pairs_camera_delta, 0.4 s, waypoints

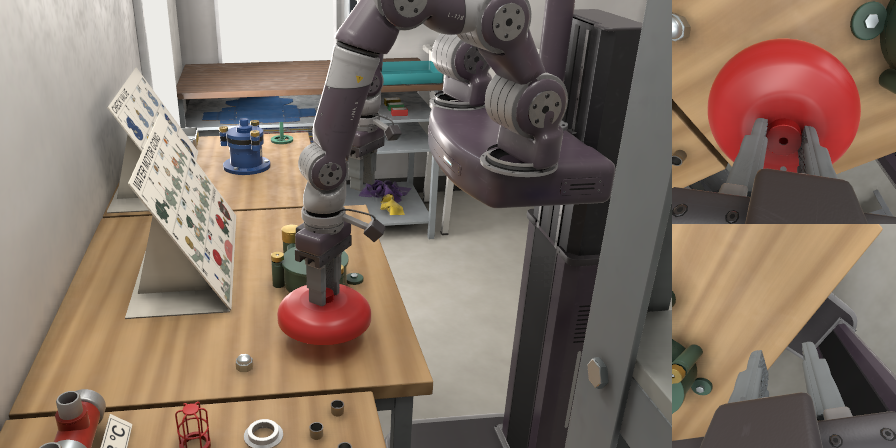R 58 -95 1483, 0 90 43, 61 -35 72, 34. L -20 113 1132, 0 90 43, 55 -36 76, 31. Base. Camera 1545, -1 -90 -43

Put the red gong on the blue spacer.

R: position x=+0 y=+0 z=+1 rotation rx=-0.1 ry=+0.0 rz=+0.0 | L: position x=-12 y=-141 z=+43 rotation rx=+0.2 ry=+16.7 rz=+8.1 grip=-30 | base forward=+0 left=+0 turn_left=+0.0
